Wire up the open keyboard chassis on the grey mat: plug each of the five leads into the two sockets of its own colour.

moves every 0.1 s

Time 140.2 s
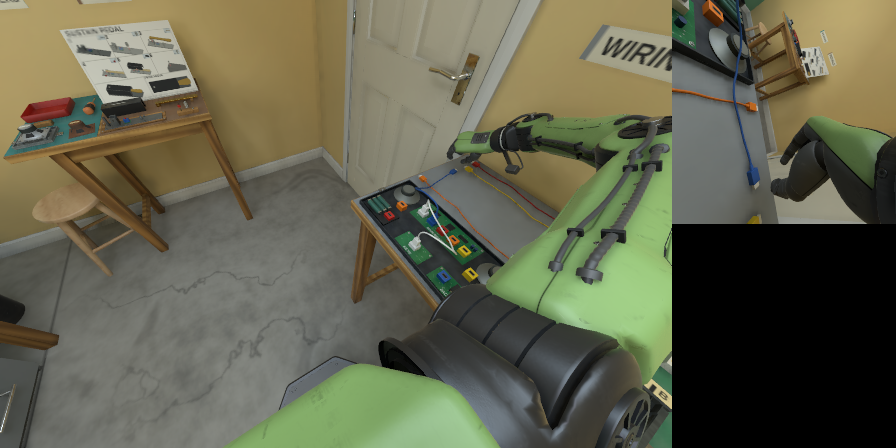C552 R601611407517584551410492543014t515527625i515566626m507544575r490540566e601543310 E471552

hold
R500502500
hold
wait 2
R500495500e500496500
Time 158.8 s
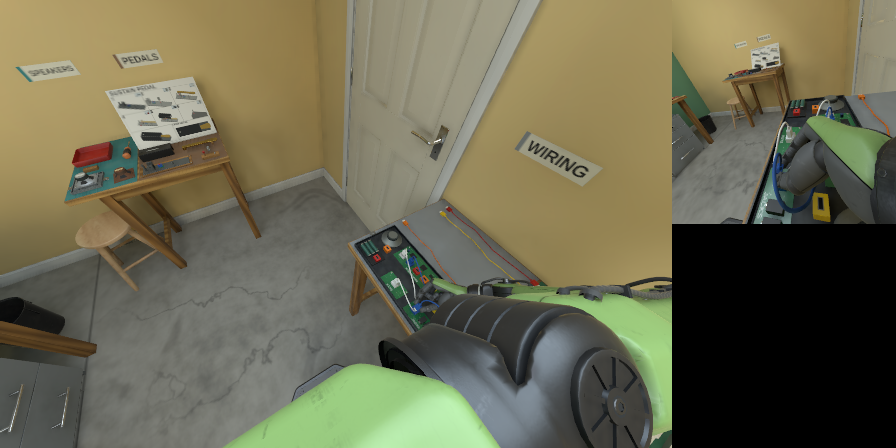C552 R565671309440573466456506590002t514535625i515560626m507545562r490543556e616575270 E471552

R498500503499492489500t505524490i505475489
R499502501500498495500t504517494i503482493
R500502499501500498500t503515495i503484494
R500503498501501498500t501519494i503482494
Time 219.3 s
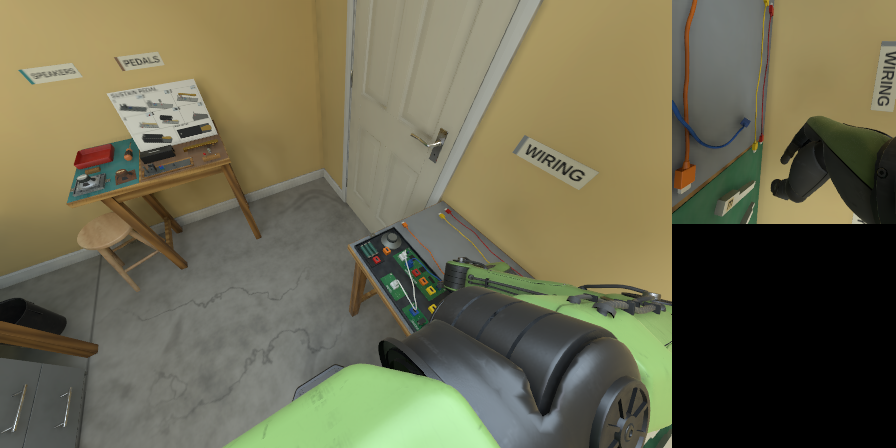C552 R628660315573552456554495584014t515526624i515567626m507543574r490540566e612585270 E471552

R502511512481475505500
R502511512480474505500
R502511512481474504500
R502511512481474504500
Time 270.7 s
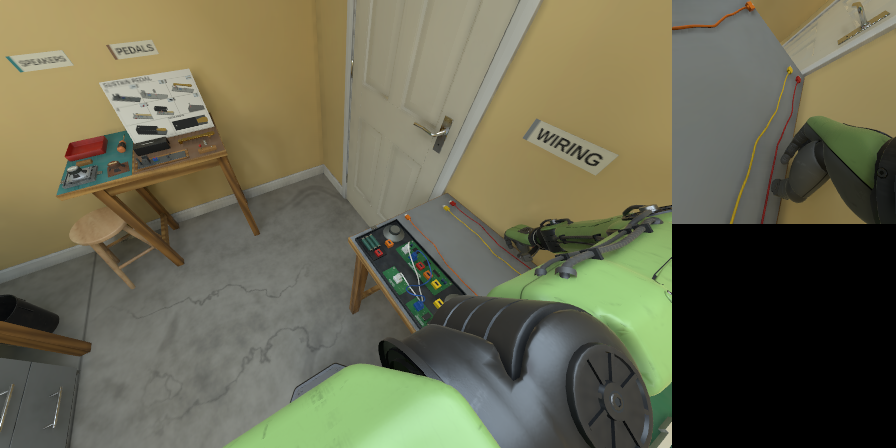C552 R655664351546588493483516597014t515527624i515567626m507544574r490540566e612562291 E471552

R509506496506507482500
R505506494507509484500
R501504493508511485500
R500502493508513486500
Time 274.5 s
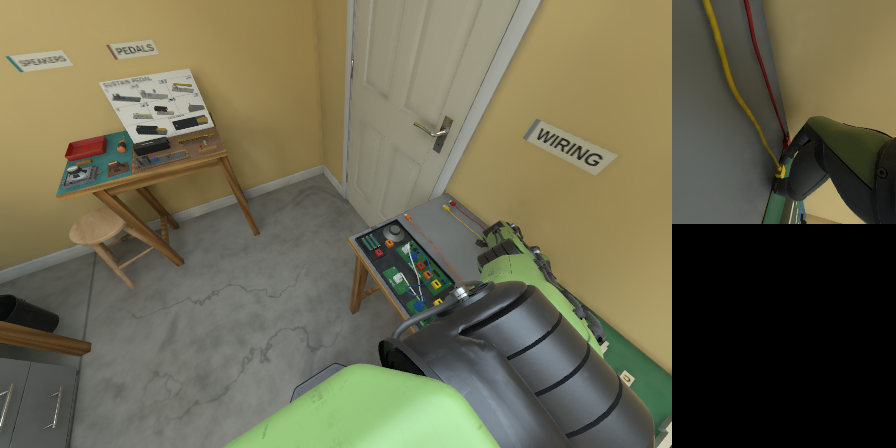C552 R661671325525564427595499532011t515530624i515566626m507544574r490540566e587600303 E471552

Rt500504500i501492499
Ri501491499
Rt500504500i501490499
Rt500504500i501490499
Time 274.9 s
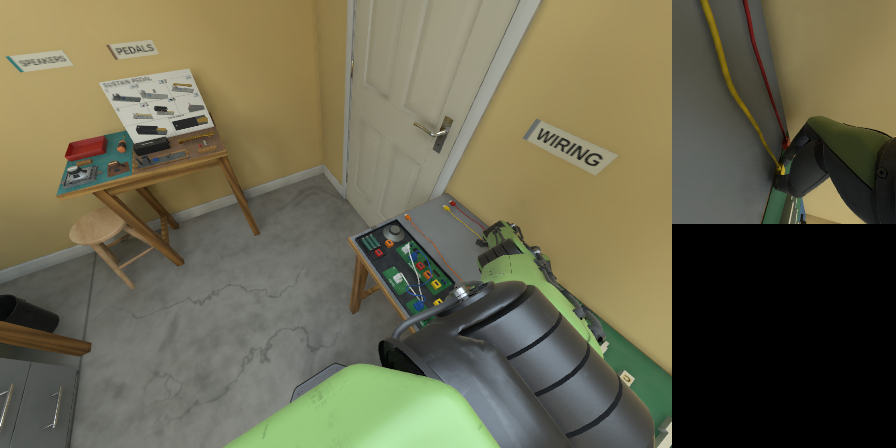C552 R661671325525564427595499532005t515533624i515564627m507544574r490540566e587600303 E471552

Rt500499500i501493498
Rt501508497i503484495m499500499r500501499
Rt502518493i504476490m500500497r500500497
Rt503525490i506471487
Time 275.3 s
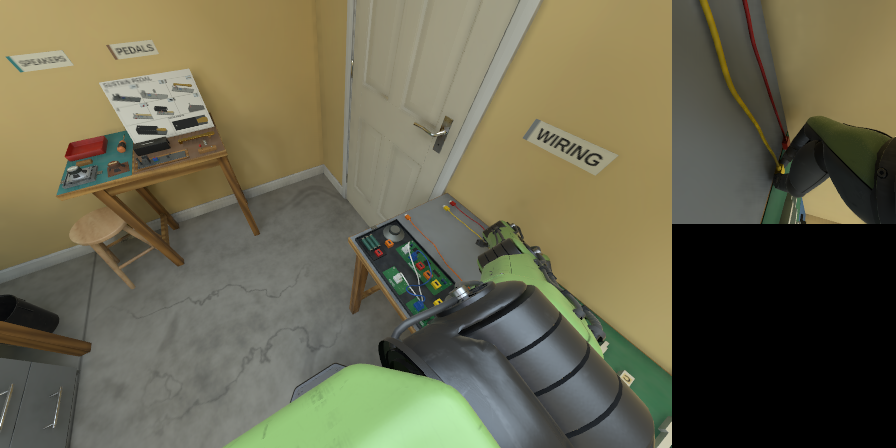C552 R661671325525564427595499532003t515535624i515561626m506544573r490540565e587600303 E471552

R499499500m500500497r500500497
R499496500499501500500m500500497r500500497
R499491500498502500500t502520492i505476490m500500497r500500497
R500487500497503500500t501513495i503483494m500500497r500500497
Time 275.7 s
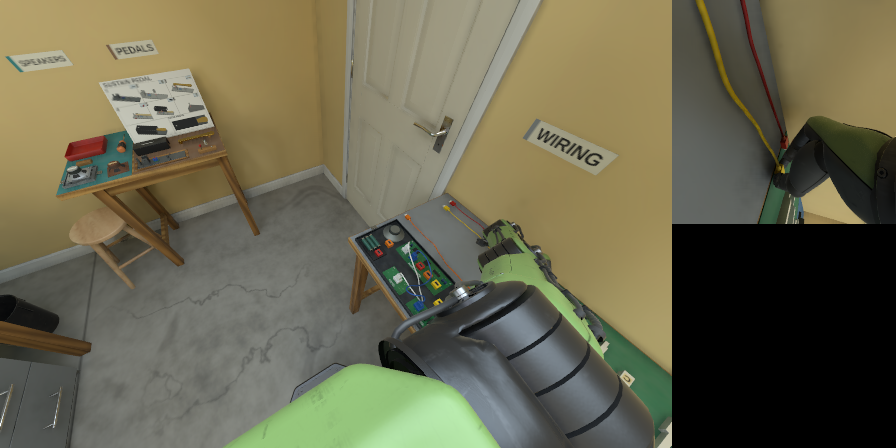C552 R661670325524563426595499531002t515535624i515560626m507544569r490540561e587599303 E471552

R500486500497503499500t501510497i503486496m500500497r500501497
R500488500497502499500m500500497r500501497
R500493500m500500497
R500497500t501512496i501487495m500500497r500501498
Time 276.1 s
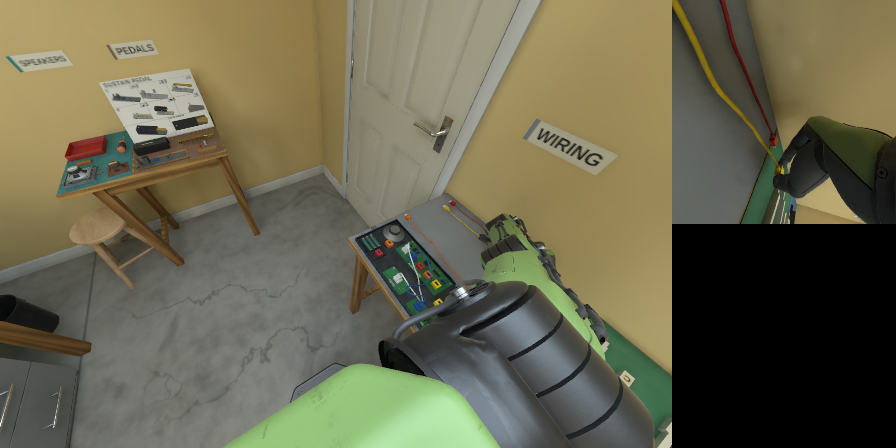C552 R661665325523560423596500528004t515533624i517559626m507544565r490541557e588598304 E471552

hold
hold
Ri502487496m500501499r500501499
R500499500
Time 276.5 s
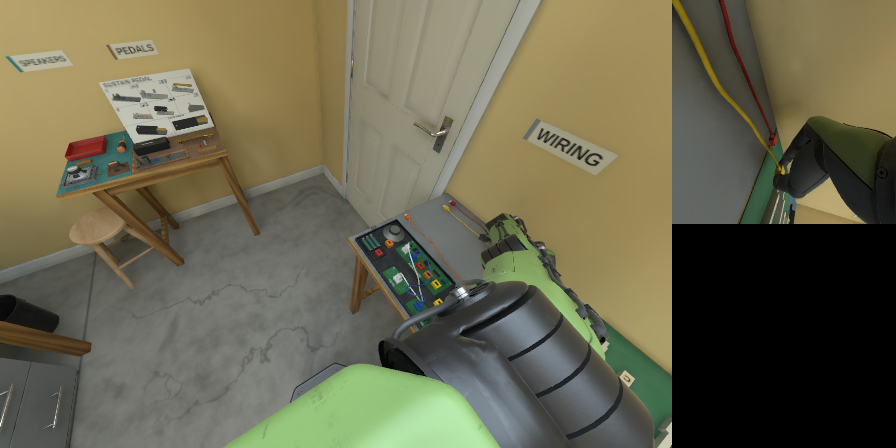C552 R661665325522560423596500528004t515534624i515560626m507545563r490542556e588597304 E471552

R500495500e500495500
R499489500e500488500
R499485499e500485500
R499488499e500488500
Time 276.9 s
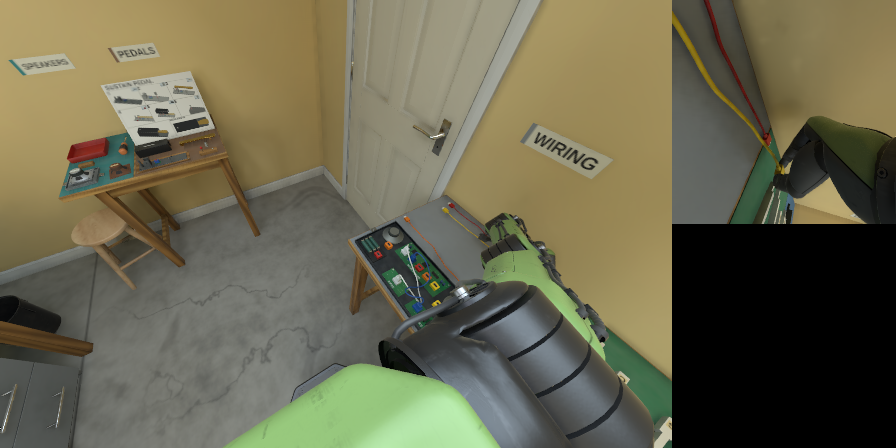C552 R661665325522560423596500528004t515534624i515560626m507545563r490543555e588597304 E471552

hold
hold
hold
hold
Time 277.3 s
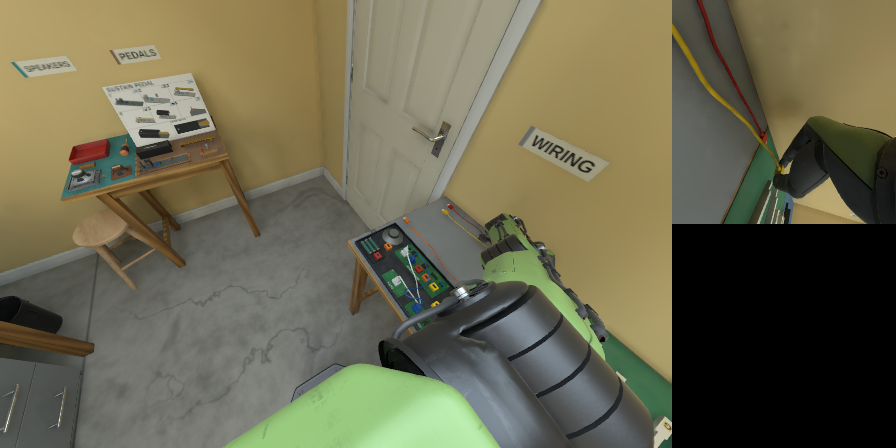C552 R661665325522560423596500528004t515534624i515560626m507545563r490543555e588598304 E471552

hold
R501498507500495498500
R501498514501489495500
R498499515501484494500
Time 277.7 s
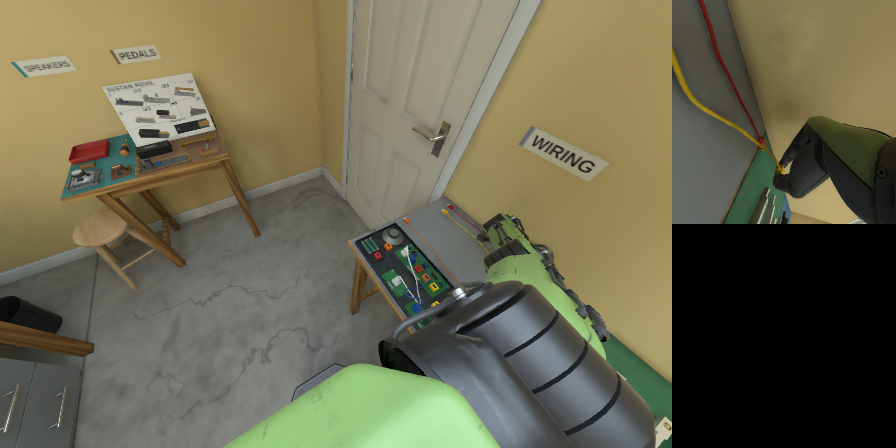C552 R661664328530559425594496535004t515534624i515560626m507545563r490543555e590599300 E471552

R495501512500480494500
R493503508500478495500
R492504505501477497500t502513496i502485495
R492503509503474500500t502512497i502487496
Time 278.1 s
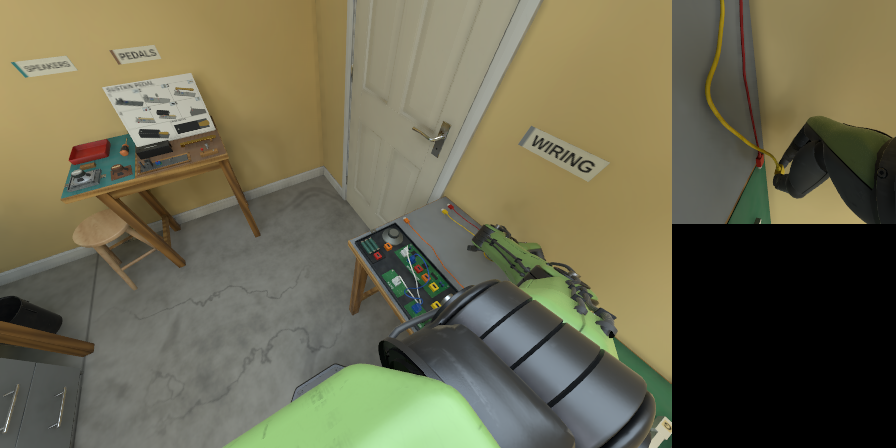C552 R660665332556556439578490562004t515534624i515560626m507545563r490543555e599599286 E471552

R492501513503472502500
R495500512502472504500t501513496i502485495
R498501508500474506500t502516495i503483494
R497502508499476507500t502518493i504480492
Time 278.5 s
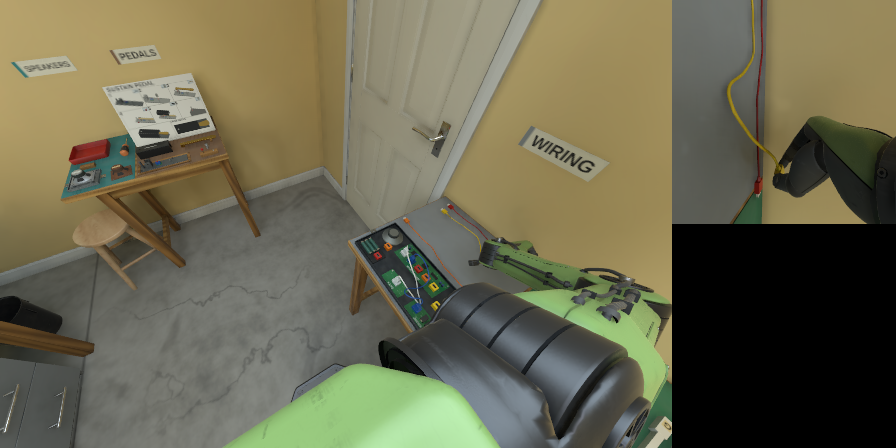C552 R658666338572561467547491588004t516534624i515560626m507545563r490543555e609587278 E471552

R494502510498478509500t501512496i502487495
R492502510497481510500
R493502509496483510500i501487496
R495501507495485509500
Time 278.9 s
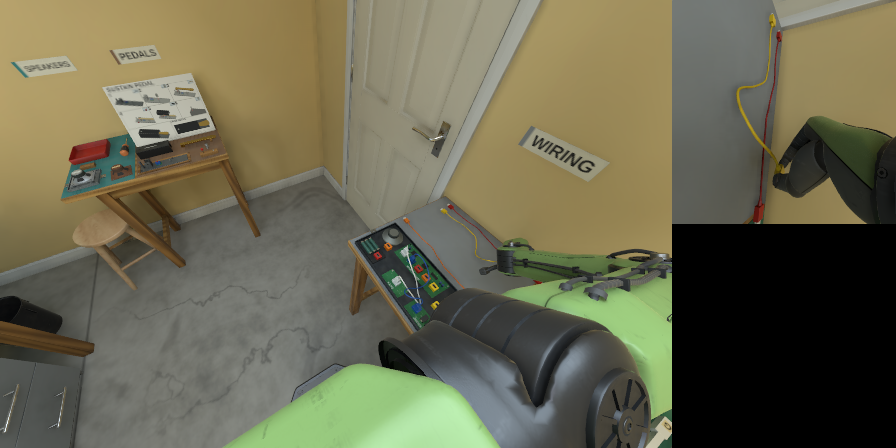C552 R656667343570570486520499598004t516534624i515560626m507545563r490543555e614574280 E471552

R498500506494486509500
R496501507493486511500
R493502508492487513500
R489503509493489517500
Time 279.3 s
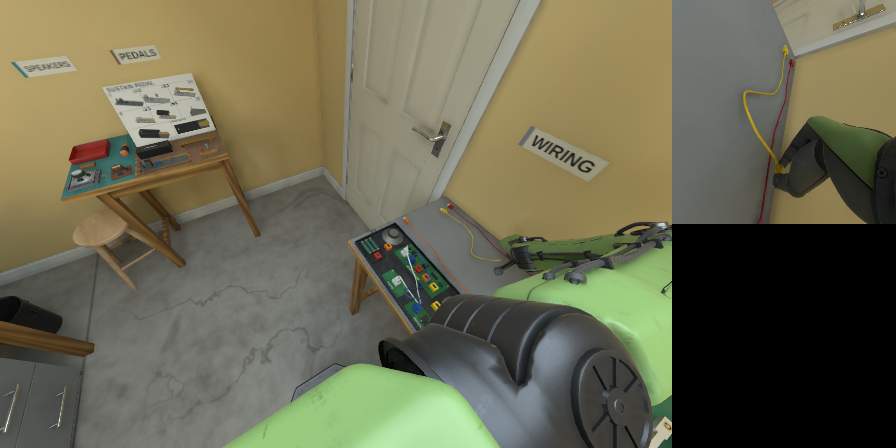C552 R653668346561579492499511599004t516534624i516560626m507545563r490543555e613565287 E471552

R486503508495491519500
R488499506496493520500
R492495503496495519500
R491492500495495519500
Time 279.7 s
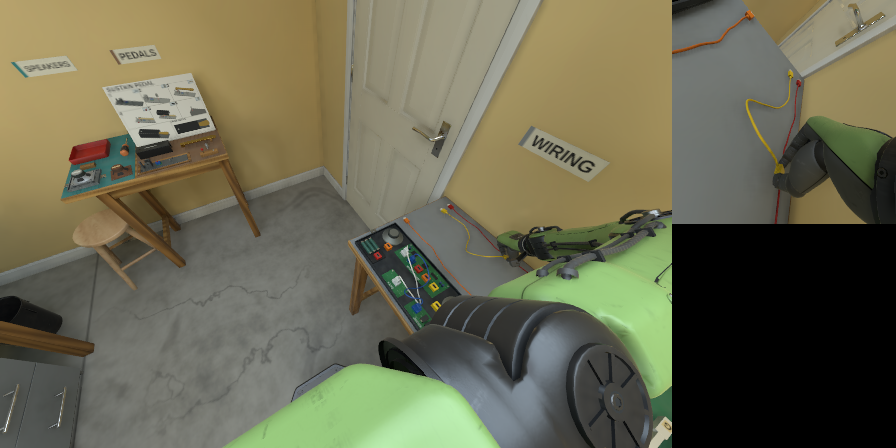C552 R648668349538592491485515598004t516534624i516560626m507545563r490543555e612563290 E471552

R487491497495495520500
R483489495494496521500
R478487492493496522500
R471486488492494523500
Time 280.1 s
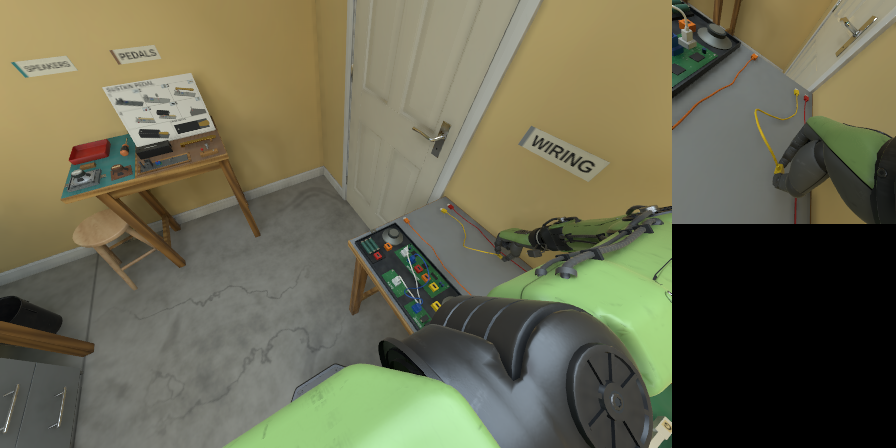C552 R640664347509598485473517595004t516534624i516560626m507545563r490543555e612562291 E471552

R463485485491494525500t501513496i502485495
R458486482490494525500t502515495i503482494
R454488480490495525500t502518494i504480493
R452493480491496523500t502520492i504478491
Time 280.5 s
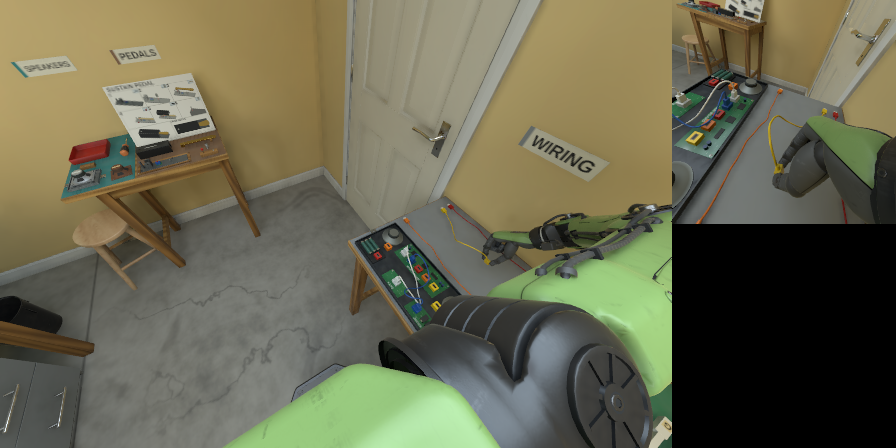C552 R622658339476593471459517589003t516534624i517560626m507545563r490543555e612562291 E471552

R451497480492496521500t502523491i503476490
R451501481494498519500t503525490i503473488
R450505482495499517500
R452508483497501514500t502522491i503476490
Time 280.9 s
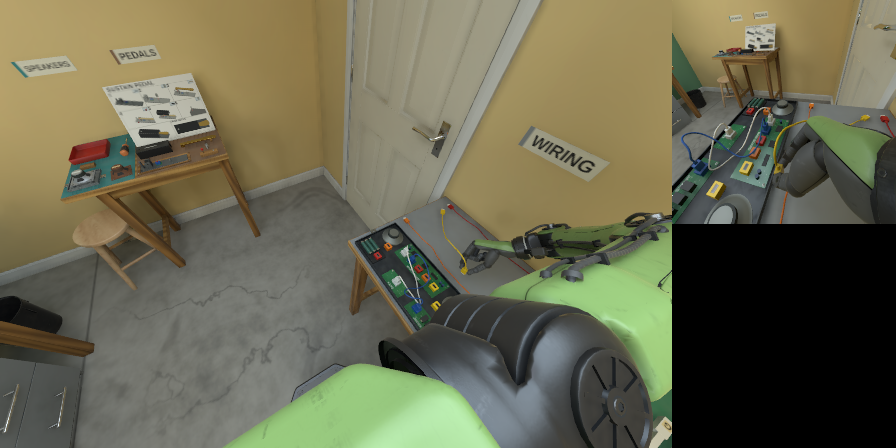C552 R600658331453580462452513586003t516535624i516559626m507545563r490543555e613564288 E471552

R456510484498502511500t502520492i504479491
R463511487499503508500t501518493i501480492
R472511490500504505500t503514495i498482493
R485511495502504501500t504512496i501485495
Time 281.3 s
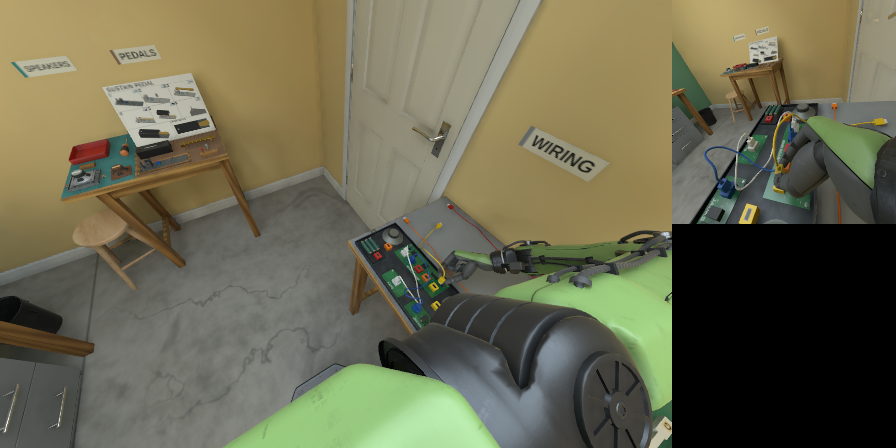C552 R584662325442573463454509588003t515534624i515560626m507545563r490543555e614568283 E471552

R496511499503503497500t503512497i502487496
R501507500
hold
Rt500512496
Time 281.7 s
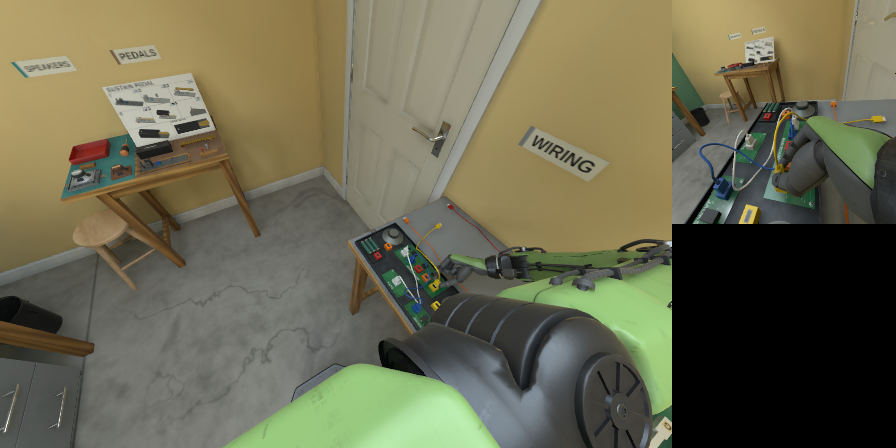C552 R583665325443575466457508590004t517534624i515560626m507545563r490543555e614570281 E471552

R500500500
hold
hold
hold
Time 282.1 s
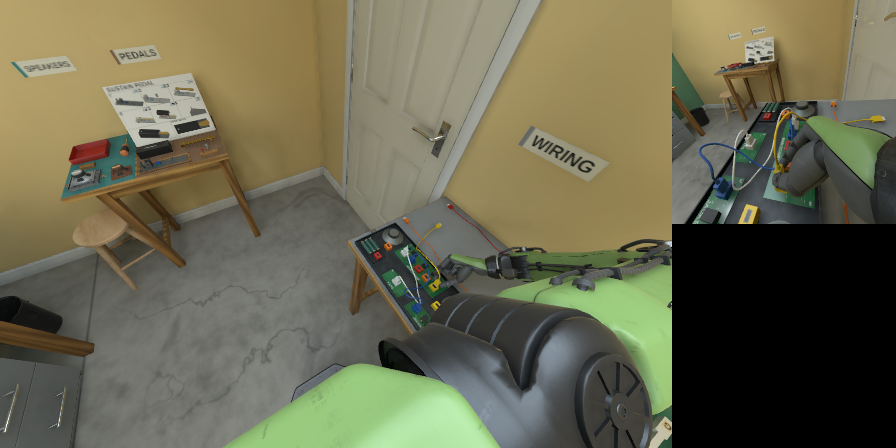C552 R583665325443575466457508590003t517534624i515560626m507545563r490543555e614570281 E471552

hold
hold
hold
hold
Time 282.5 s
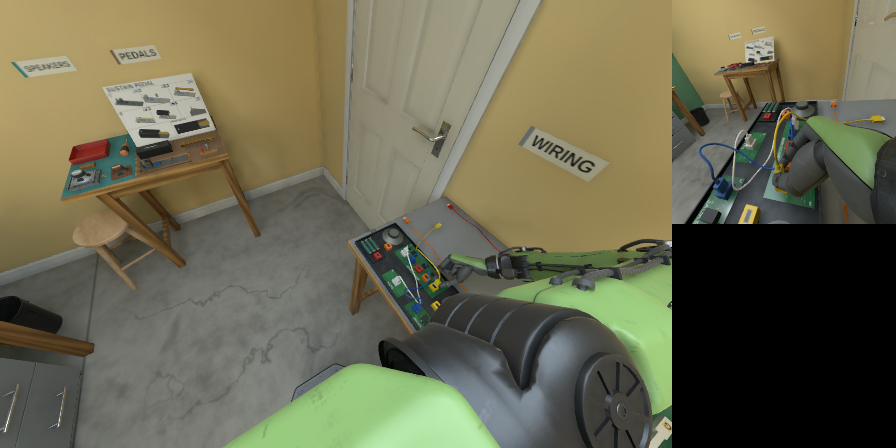C552 R583665325443575466457508590003t517534624i515560626m507545563r490543555e614570281 E471552

hold
hold
hold
hold
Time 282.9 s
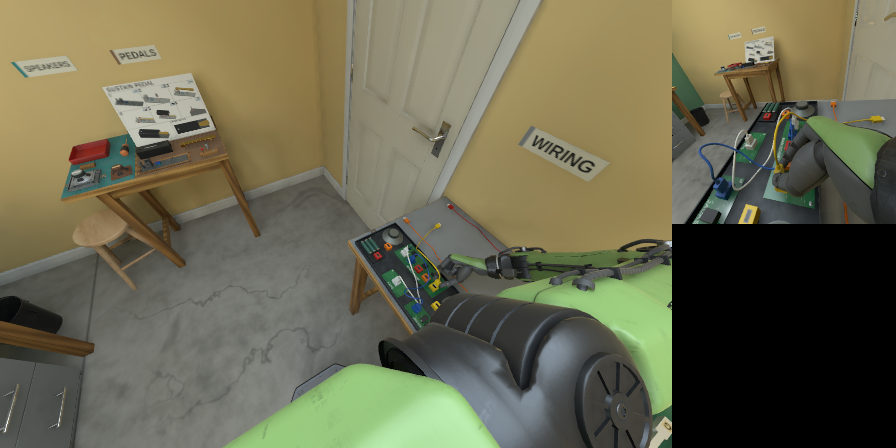C552 R583665325443575466457508590003t517534624i515560626m507545563r490543555e614570281 E471552

hold
hold
R499501500502499500500
R499502499504498499500
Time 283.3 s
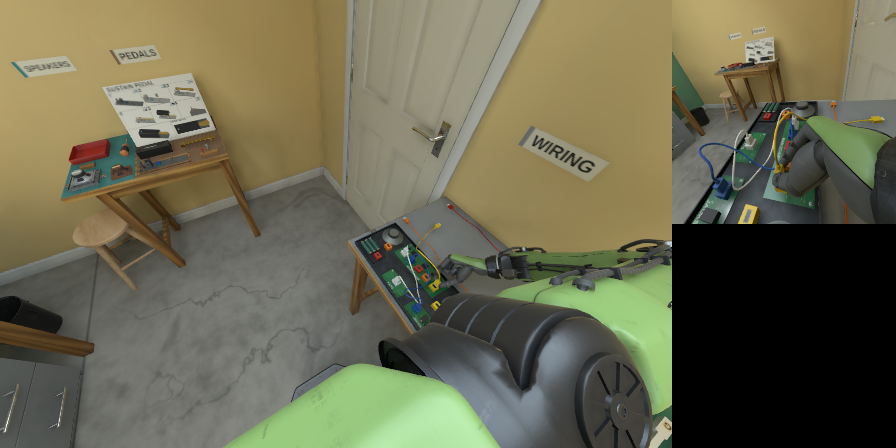C552 R583665325444575467456507590003t517534624i515560626m507545563r490543555e614570281 E471552

R499502499505497499500
R499502499505498499500t499511496
R499502499
hold
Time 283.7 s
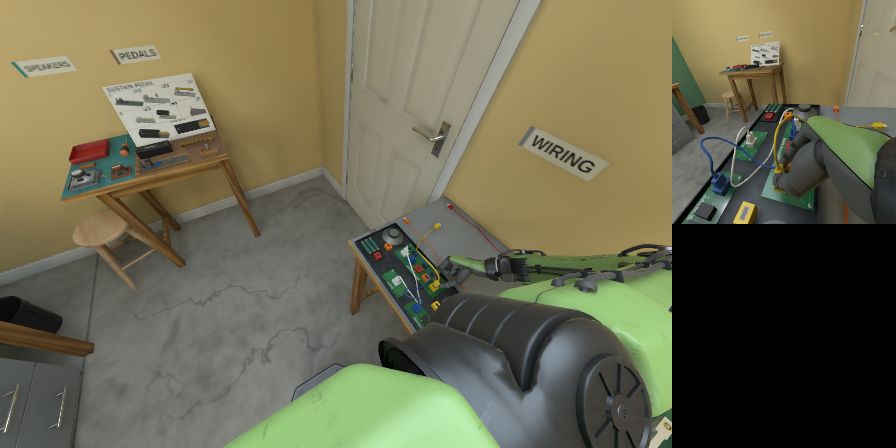C552 R582667325445578470454502589004t516534624i515560626m507545563r490543555e615571280 E471552

R500501500
hold
hold
hold
R499501500
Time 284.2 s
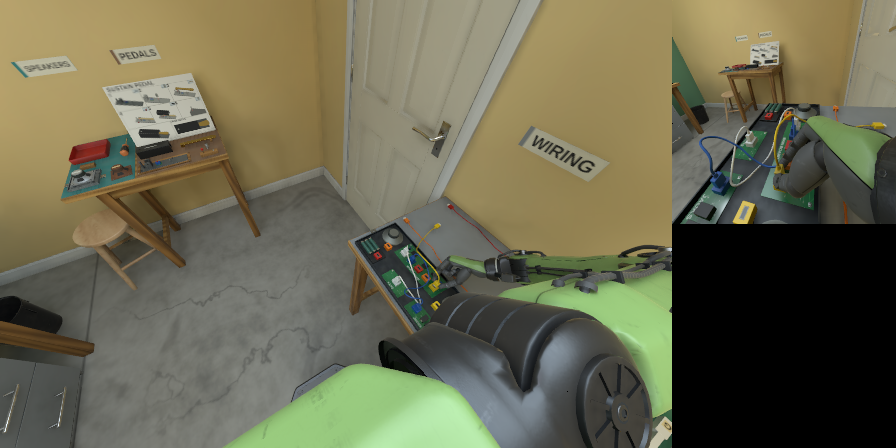C552 R582667325445578470454502589004t515534624i515560626m507545563r490543555e615571279 E471552

R499502500501500499500
R499502500
R500502499501501499500
R499502500501501499500t501514495i503484494
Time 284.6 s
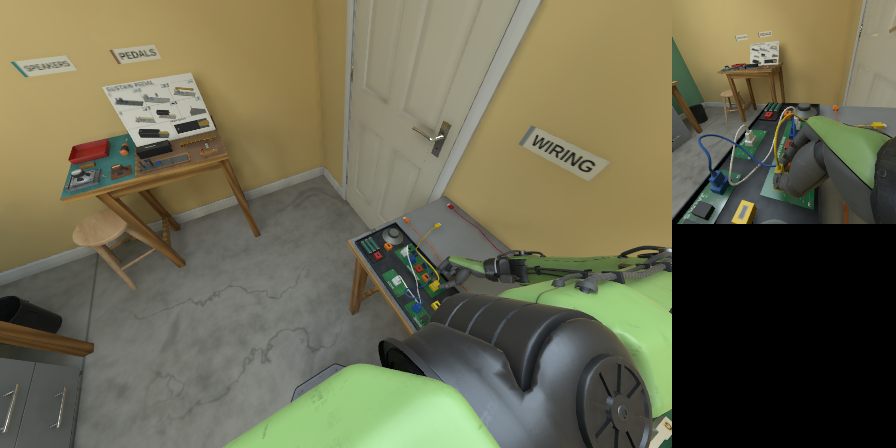C552 R582668325446579471454501589003t516535624i515560626m507545563r490543555e615571279 E471552

R499502500501501499500t501516494i503481493
R500502500t501519493i504479492
R502502499t500522492i504477491
R502502498t501524490i504475489
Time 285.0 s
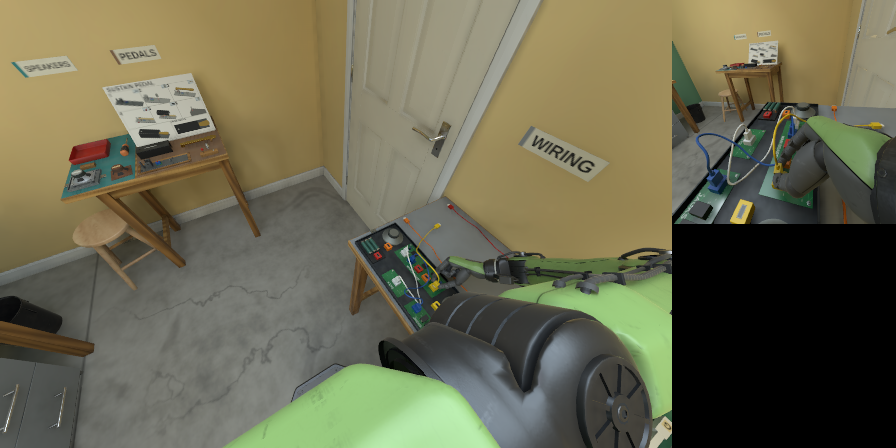C552 R583668325446580472455501589003t516535624i520559626m507545563r490543555e615572279 E471552

R500501497t501525490i501474488
R499501498i501473488
R498502499t502524490
hold
